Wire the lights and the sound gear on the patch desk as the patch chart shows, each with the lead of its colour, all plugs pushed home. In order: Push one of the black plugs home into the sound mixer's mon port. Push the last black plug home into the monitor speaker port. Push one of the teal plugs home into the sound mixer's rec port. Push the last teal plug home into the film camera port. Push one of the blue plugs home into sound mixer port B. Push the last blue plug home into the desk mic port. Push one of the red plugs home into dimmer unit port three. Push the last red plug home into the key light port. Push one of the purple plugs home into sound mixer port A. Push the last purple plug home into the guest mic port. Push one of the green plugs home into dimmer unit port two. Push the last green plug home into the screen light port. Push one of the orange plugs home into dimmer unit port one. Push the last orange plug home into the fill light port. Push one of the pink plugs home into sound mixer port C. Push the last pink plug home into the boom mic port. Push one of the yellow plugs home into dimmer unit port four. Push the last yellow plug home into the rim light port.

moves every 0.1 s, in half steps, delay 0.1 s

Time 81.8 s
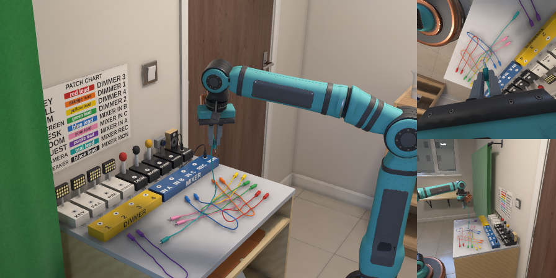C524 R506657607496599515403500477012

R506350502517462505500
R504350501517462506500
R504350501515462506500
R502350501516464509500
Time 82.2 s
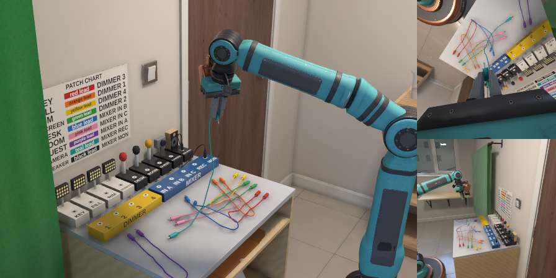C524 R507633608489597523410500457012

R503350499515464510500
R503352499515464511500
R504362500512466510500
R504380501510470510500
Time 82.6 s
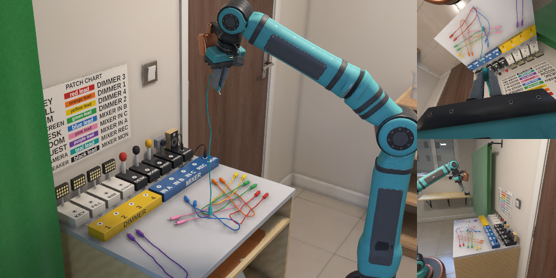C524 R507609608479594528420500440012

R502406501507476508500
R503430500506482505500
R501456499
hold
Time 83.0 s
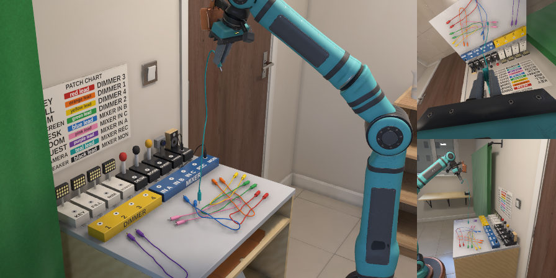C524 R507595608472592528429500430012

R504490499
hold
hold
hold
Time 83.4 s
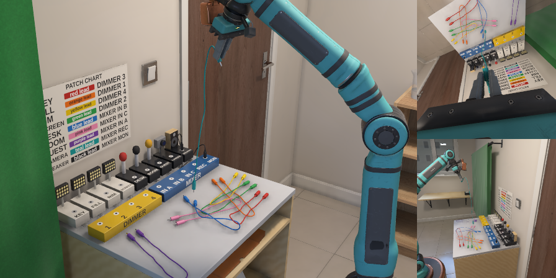C524 R507593608471591529430500429012

hold
hold
hold
hold
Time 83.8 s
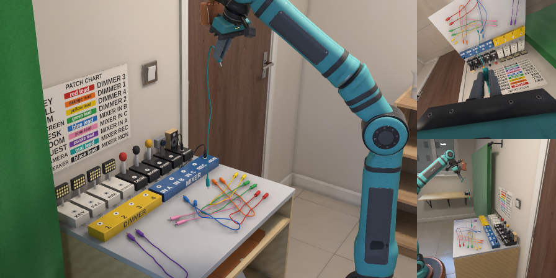C524 R507593608471591529430500429012

hold
hold
hold
hold
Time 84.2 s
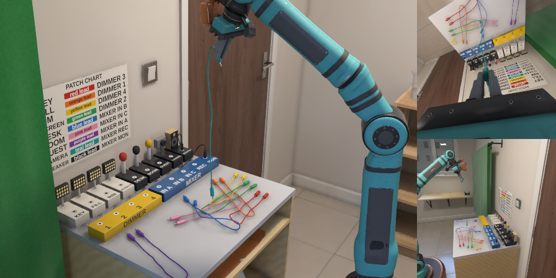C524 R507593608471591529430500429012

hold
hold
hold
hold
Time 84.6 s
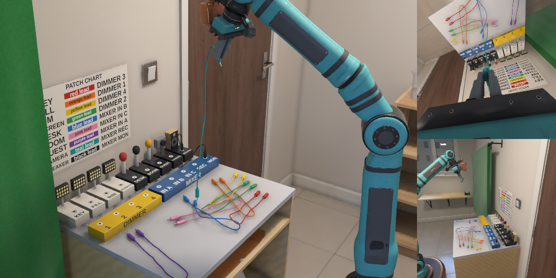C524 R507593608471591529430500429012

hold
hold
hold
hold
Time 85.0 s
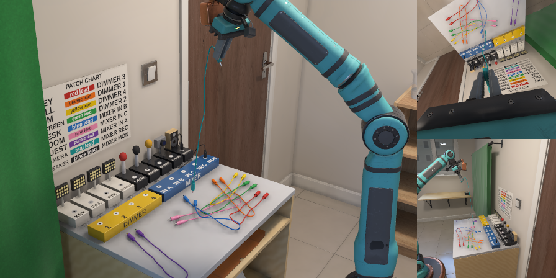C524 R507593608471591529430500429012

hold
hold
hold
hold
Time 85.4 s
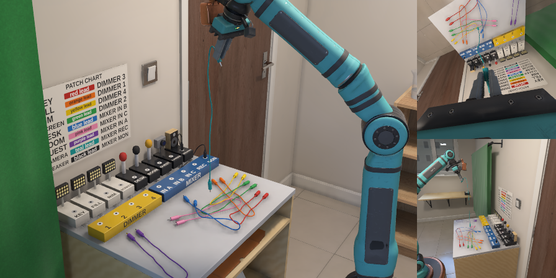C524 R507593608471591529430500429012

hold
hold
hold
hold
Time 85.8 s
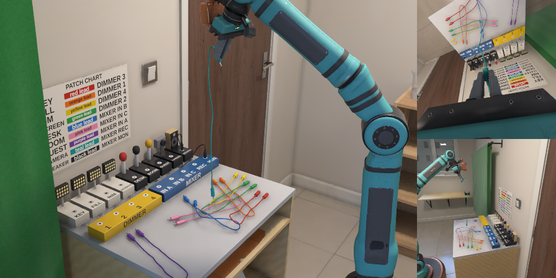C524 R507593608471591529430500429012

hold
hold
hold
hold
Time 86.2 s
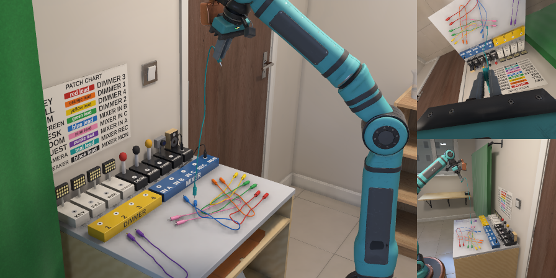C524 R507593608471591529430500429012

hold
hold
hold
hold
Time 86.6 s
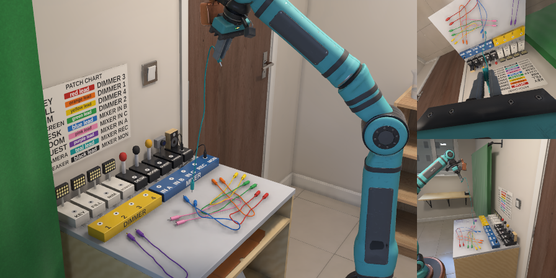C524 R507593608471591529430500429012

hold
hold
hold
hold
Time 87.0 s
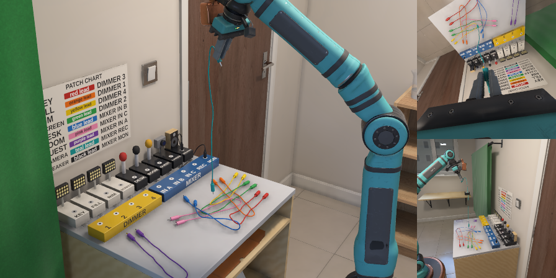C524 R507593608471591529430500429012

hold
hold
hold
hold
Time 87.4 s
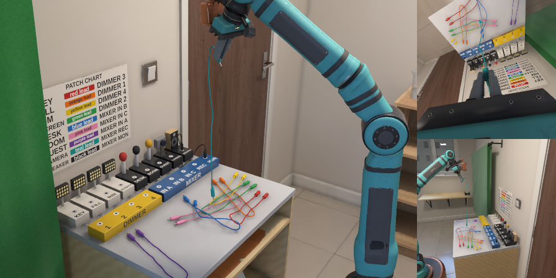C524 R507593608471591529430500429012

hold
hold
hold
hold
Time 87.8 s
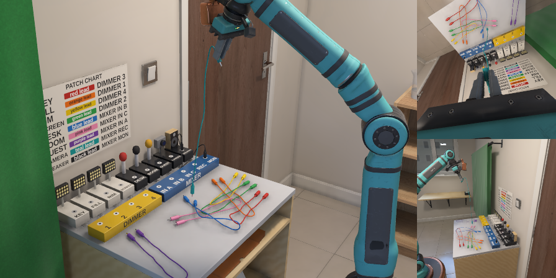C524 R507593608471591529430500429012

hold
hold
hold
hold
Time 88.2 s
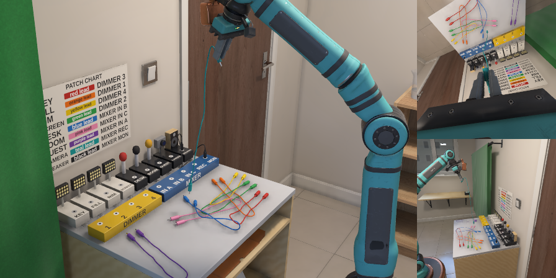C524 R507593608471591529430500429012

hold
hold
hold
hold
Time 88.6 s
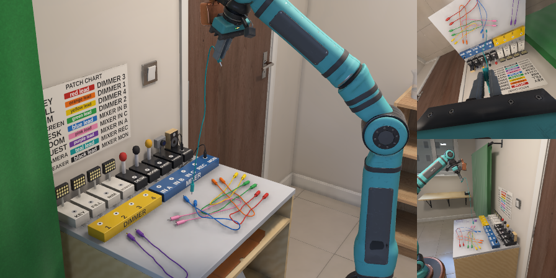C524 R507593608471591529430500429012

hold
hold
hold
hold
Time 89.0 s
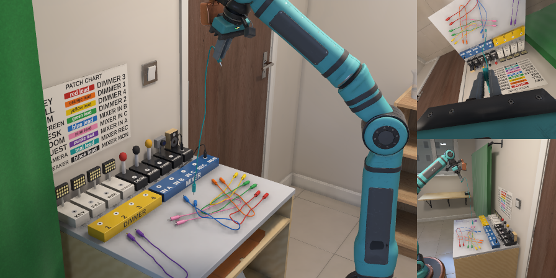C524 R507593608471591529430500429012

hold
hold
hold
hold
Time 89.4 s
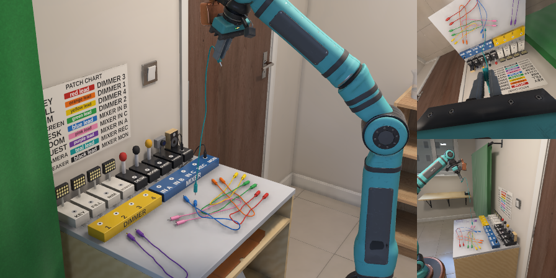C524 R507593608471591529430500429012

hold
hold
hold
hold
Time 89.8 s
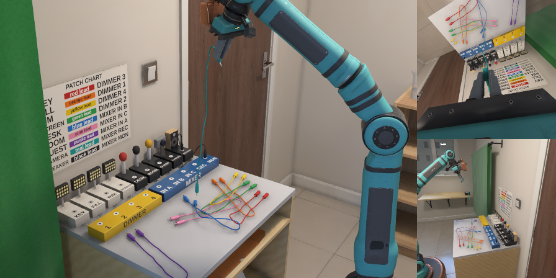C524 R507593608471591529430500429012

hold
hold
hold
hold
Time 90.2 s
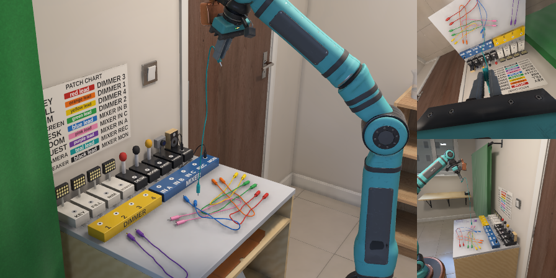C524 R507593608471591529430500429012

hold
hold
hold
hold
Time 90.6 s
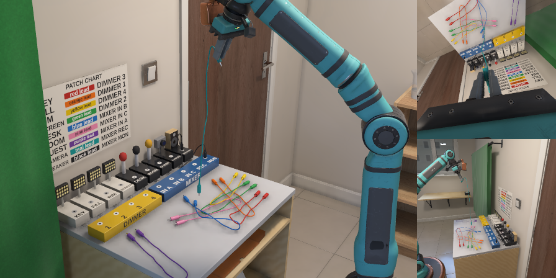C524 R507593608471591529430500429012

hold
hold
hold
hold
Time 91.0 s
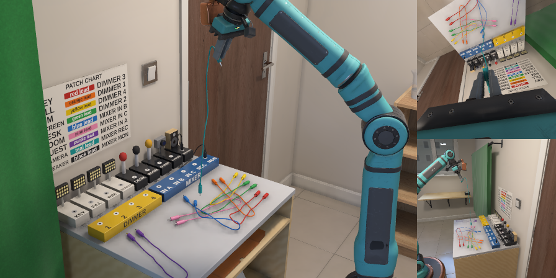C524 R507593608471591529430500429012

hold
hold
hold
hold
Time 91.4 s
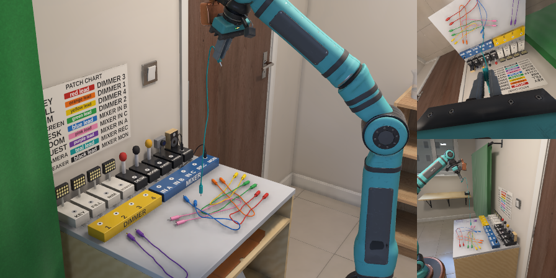C524 R507593608471591529430500429012

hold
hold
hold
hold
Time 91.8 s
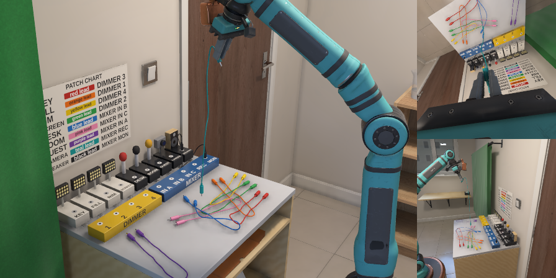C524 R507593608471591529430500429012

hold
hold
hold
hold
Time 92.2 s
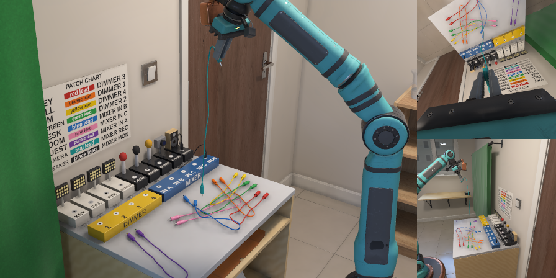C524 R507593608471591529430500429012

hold
hold
hold
R492504455
R481510409
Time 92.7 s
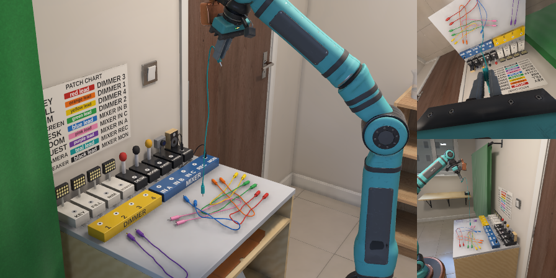C524 R507593608471591529430500429012

R471516368
R469516359
R472516367
R475514384
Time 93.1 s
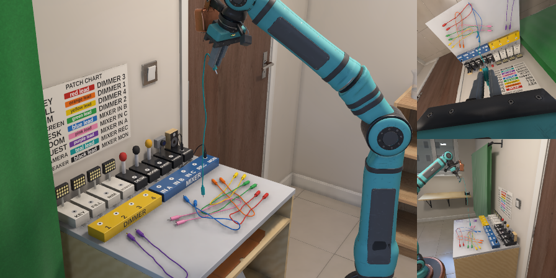C524 R502595592472591529429501429012

R480510409
R486508432
R493504459
hold
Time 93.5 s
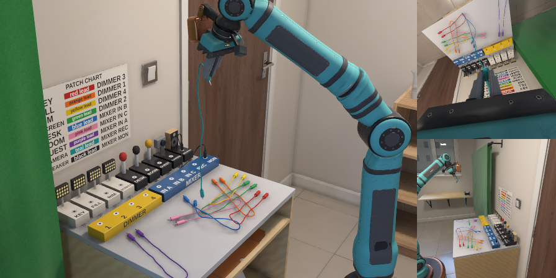C524 R498598575472591529429501429012

hold
hold
hold
hold
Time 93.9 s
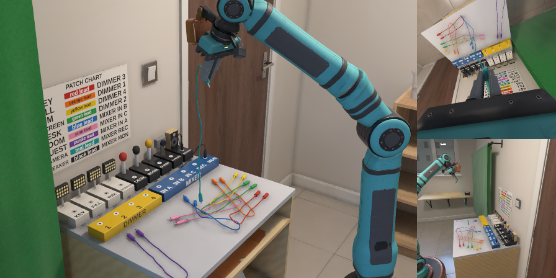C524 R498598573471591529430500429012

hold
hold
hold
hold
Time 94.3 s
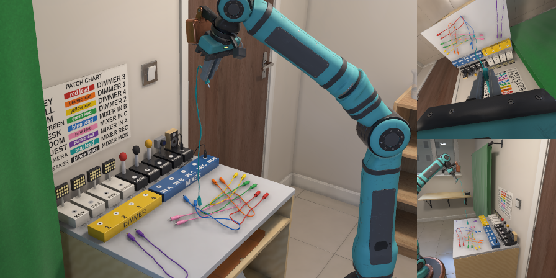C524 R498598573471591529430500429012

hold
hold
hold
hold
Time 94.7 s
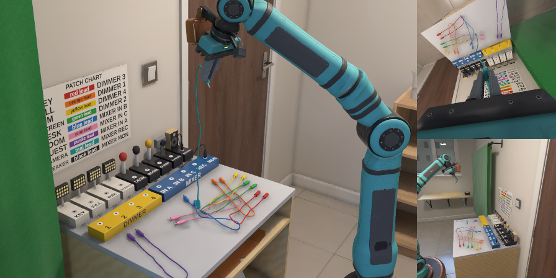C524 R498598573471591529430500429012

hold
hold
hold
hold
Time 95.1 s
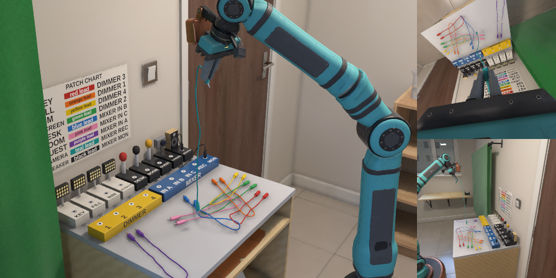C524 R498598573471591529430500429012

hold
hold
hold
hold
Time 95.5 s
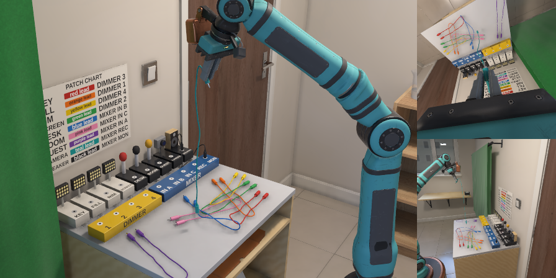C524 R498598573471591529430500429012

hold
hold
hold
hold
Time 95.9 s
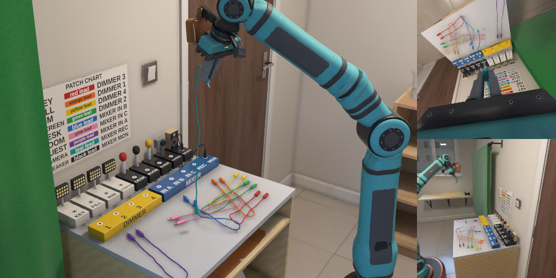C524 R498598573471591529430500429012

hold
hold
hold
hold
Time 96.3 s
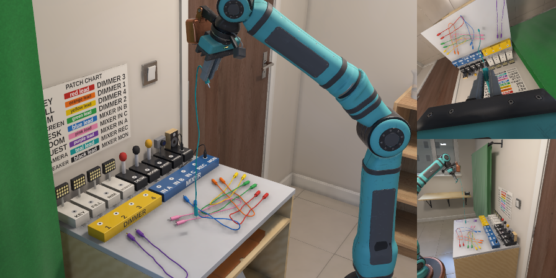C524 R498598573471591529430500429012

hold
hold
hold
hold
